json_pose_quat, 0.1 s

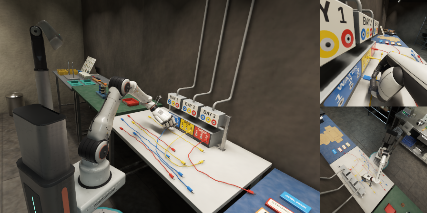R 723 -103 41, 44 -31 -84, -37 -92 15, 0, tips 25 54 156, 26 74 158, 9 64 88, -14 62 78, -32 60 71. Base. Camera -457 -654 686, 81 47 -35, 52 -85 9
{"arm": {"position": [0.723, -0.103, 0.041], "rotation": [0.122, 0.946, -0.162, 0.255], "gripper": 0.000, "thumb": [0.025, 0.054, 0.156], "index": [0.026, 0.074, 0.158], "middle": [0.009, 0.064, 0.088], "ring": [-0.014, 0.062, 0.078], "little": [-0.032, 0.060, 0.071]}, "base": [0.000, 0.000, 0.000]}

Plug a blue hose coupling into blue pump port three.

{"arm": {"position": [0.726, -0.102, 0.045], "rotation": [0.122, 0.946, -0.161, 0.255], "thumb": [0.027, 0.068, 0.149], "index": [0.029, 0.060, 0.150], "ring": [-0.015, 0.062, 0.078], "little": [-0.031, 0.060, 0.071]}}
